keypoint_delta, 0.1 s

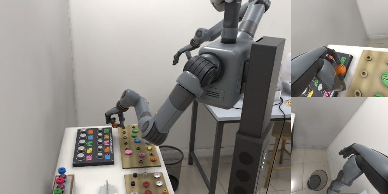R 243 511 1815, 0 100 0, -84 0 54, 96, tips 17 -13 122, 29 106 123, 6 107 125, -18 107 121. L -152 757 1452, 0 100 0, 88 0 -48, 18, tips 16 -22 108, 26 -69 109, 6 -44 70, -13 -41 62. Base. Camera 818, 1 37 93, 100 -2 0

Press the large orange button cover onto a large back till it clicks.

R500500500 L444500503487500509513500495t502489497i499510496m500500499r500500499 B500500500
